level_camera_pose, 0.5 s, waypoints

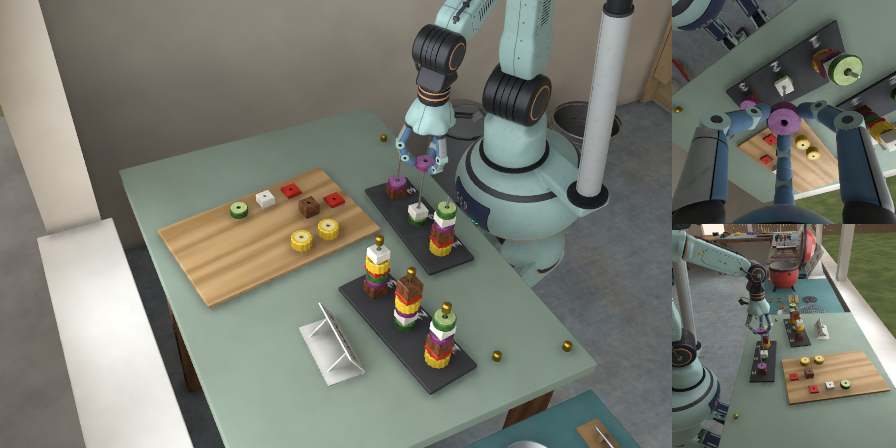R 198 875 1119, 1 100 1, -57 1 -82, 35, tips 0 -26 146, 23 12 146, -22 13 146. Base. Camera 1054, 1 69 73, 100 -2 0
R549719530501600501443501418035t500500500i500500500m500500500 B500500500

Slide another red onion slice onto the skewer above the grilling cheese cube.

R549726530501600501443501418020t500509497i488494495m510493496
